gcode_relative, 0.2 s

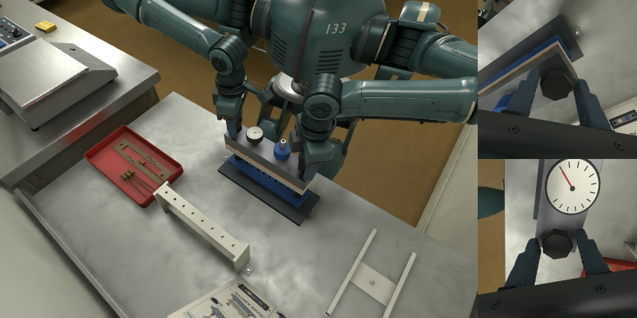R 324 -98 194, 0 0 -100, 97 23 0, 44. L 364 109 193, 0 0 -100, 83 56 0, 45. Base. Camera 741 172 730, -49 -32 -81, -47 88 -6

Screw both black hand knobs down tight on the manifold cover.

T1 G91 G1 X-0.1 Y0.0 Z0.0 A0.2 B-0.5 C25.1 S44.3
T2 G91 G1 X-0.1 Y-0.5 Z-0.4 A0.0 B0.1 C25.3 S44.6
